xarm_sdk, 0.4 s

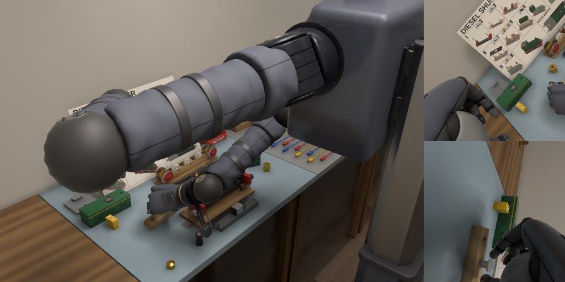R 476 153 39, 62 -41 -67, 55 83 0, 13, tips 15 27 124, 15 67 126, 7 44 74, -10 40 66, -21 39 59. L 439 299 261, 0 0 -100, -94 34 0, 14, tips 16 -26 125, 15 -67 126, 7 -43 74, -10 -40 66, -22 -39 59. Base. Camera -257 766 774, 58 -66 -48, -75 -66 0
right.set_servo_cartesian([475.8, 152.6, 38.8, -180.0, 47.9, 146.6])
right.set_gripper_position(119)
right.move_thumb(14.6, 26.9, 124.2)
right.move_index(15.2, 67.0, 125.9)
right.move_middle(6.5, 43.7, 74.0)
right.move_ring(-9.7, 40.0, 66.0)
right.move_little(-21.5, 39.0, 59.3)
left.set_servo_cartesian([439.3, 299.3, 261.4, 179.9, -0.1, -109.7])
left.set_gripper_position(122)
left.move_thumb(15.5, -26.3, 124.9)
left.move_index(15.4, -67.0, 125.7)
left.move_middle(6.7, -43.1, 73.7)
left.move_ring(-9.8, -40.1, 65.9)
left.move_little(-21.6, -39.4, 59.2)
base.move(0.0, 0.0, 0.0)

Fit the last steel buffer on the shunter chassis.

right.set_servo_cartesian([475.9, 152.8, 31.8, -180.1, 47.9, 146.6])
right.set_gripper_position(95)
right.move_thumb(14.6, 28.9, 124.2)
right.move_index(15.2, 62.0, 124.9)
right.move_middle(6.2, 43.2, 73.7)
right.move_little(-21.3, 39.0, 59.4)
left.set_servo_cartesian([439.5, 299.4, 261.5, 179.9, -0.1, -109.7])
left.move_thumb(15.5, -26.2, 124.8)
left.move_index(15.1, -67.3, 125.7)
left.move_middle(6.7, -43.2, 73.9)
left.move_ring(-9.8, -40.6, 65.4)
left.move_little(-21.5, -40.0, 58.7)
